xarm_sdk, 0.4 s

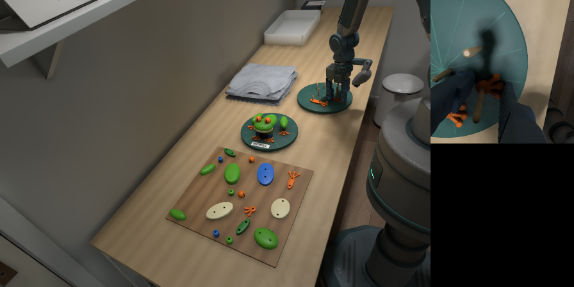R 271 -374 33, -9 4 -100, -92 38 10, 40. Base. Camera 302 673 748, 38 -65 -66, -92 -35 -18
arm.set_servo_cartesian([271.0, -373.9, 32.6, 174.4, 0.0, -112.3])
arm.set_gripper_position(381)
base.move(0.0, 0.0, 0.0)

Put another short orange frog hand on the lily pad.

arm.set_servo_cartesian([270.1, -372.7, 65.0, 174.2, 0.1, -113.7])
arm.set_gripper_position(382)
base.move(0.1, -0.2, 0.0)
